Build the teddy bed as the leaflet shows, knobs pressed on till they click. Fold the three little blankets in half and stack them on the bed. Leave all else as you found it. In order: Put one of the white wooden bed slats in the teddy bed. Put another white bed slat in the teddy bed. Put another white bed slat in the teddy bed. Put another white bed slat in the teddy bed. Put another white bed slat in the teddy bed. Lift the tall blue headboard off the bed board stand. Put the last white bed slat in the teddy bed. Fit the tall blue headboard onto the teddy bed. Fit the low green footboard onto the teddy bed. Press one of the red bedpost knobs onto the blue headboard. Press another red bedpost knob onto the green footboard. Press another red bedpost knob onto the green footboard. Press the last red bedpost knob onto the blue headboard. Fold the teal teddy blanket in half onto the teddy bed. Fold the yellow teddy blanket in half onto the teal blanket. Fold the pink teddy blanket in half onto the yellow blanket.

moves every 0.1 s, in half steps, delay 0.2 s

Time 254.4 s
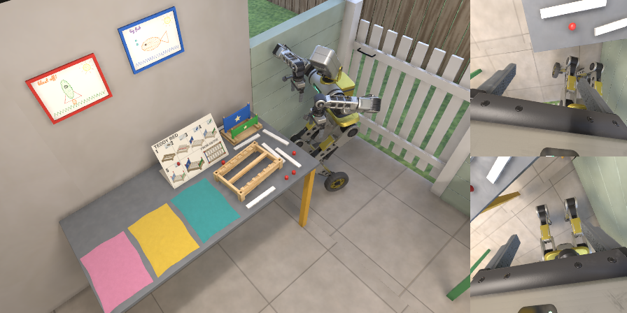C548 R571843675500600500471500596110e549802743 L588843593500600500471500596110e659801594

hold
E510499
E534497
E567494
E598491
E619489
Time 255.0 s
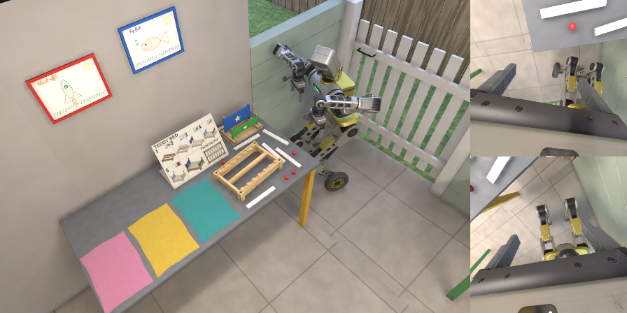C548 R571843675500600500471500596110e549802743 L588843593500600500471500596110e659801594

E623488
E611489
E583492
E548495
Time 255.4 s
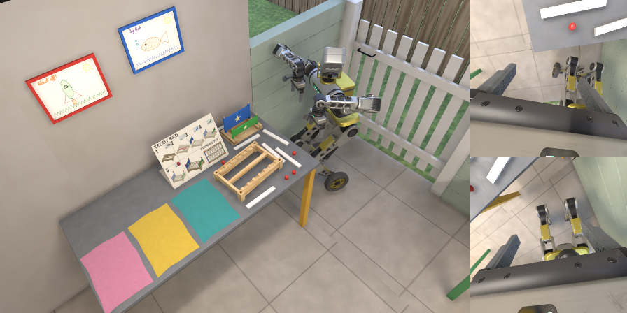C548 R571843675500600500471500596110e549802743 L588843593500600500471500596110e659801594

hold
hold
hold
hold
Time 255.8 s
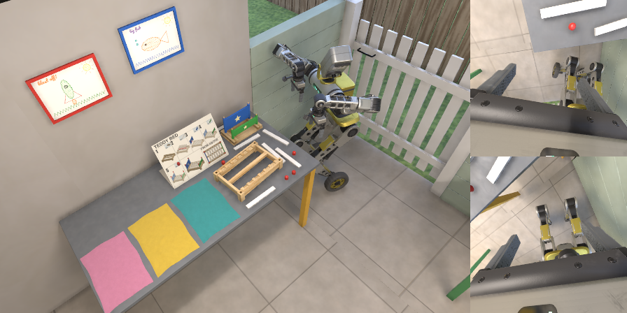C548 R571843675500600500471500596110e549802743 L588843593500600500471500596110e659801594

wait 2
E497501
E479504
E449510
E414516
E386522
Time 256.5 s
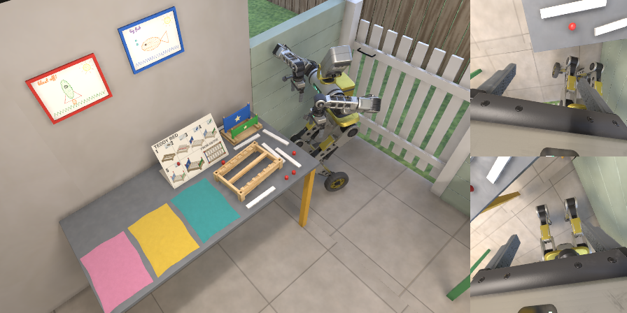C548 R571843675500600500471500596110e549802743 L588843593500600500471500596110e659801594

E369525
E366525
E377523
E401518
